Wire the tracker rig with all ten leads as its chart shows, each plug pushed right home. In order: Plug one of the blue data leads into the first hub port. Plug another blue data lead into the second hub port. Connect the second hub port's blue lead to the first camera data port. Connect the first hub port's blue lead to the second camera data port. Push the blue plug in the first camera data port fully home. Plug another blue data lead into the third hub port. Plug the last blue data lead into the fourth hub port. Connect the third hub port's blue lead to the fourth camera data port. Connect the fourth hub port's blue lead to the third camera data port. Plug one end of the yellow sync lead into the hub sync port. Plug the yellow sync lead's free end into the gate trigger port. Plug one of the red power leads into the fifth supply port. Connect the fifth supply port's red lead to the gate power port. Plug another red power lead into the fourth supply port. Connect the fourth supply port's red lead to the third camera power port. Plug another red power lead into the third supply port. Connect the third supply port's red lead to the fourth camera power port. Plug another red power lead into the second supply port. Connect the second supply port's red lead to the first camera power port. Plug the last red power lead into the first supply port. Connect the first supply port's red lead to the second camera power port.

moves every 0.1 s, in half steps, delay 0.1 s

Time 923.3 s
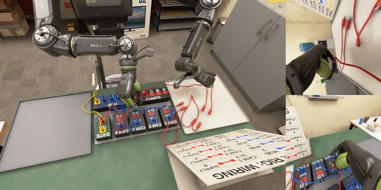C555 R501611317545585473453497412007t511531624i520562627m506543573r490542562l479539557e415577364 L592633368550569553427500568003t518468607i519444608m506454562r490456556l478458551e575558420

R462496469502468515500t502498500i499501500r500500502 L477420432489498509500e486472473
R463496471501468513500i498500500 L475422433489498509500e482472467
R463496471500466514500t501500500r500499501e458478489 L469434435487498510500e478474464
R463498471497466514500t501500500i498499499r500499501e461476491 L456450436485498514500
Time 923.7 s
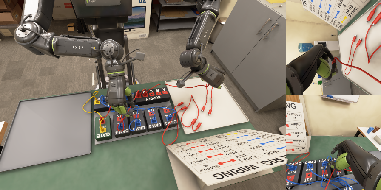C555 R493611310541590485476494403014t513526624i519568626m506543574r490542565l478539559e404573361 L587617352544576548426501567003t518468607i519444608m506454562r490456556l478458551e572551414

R464492468496468512500i498499499 L442466433478496518500
R463500471497468514500i499500500 L429488435475494520500
R463498471495468515500t501501500i498500500 L424494441472494520500
R463496471494466513500 L421494448472494520500
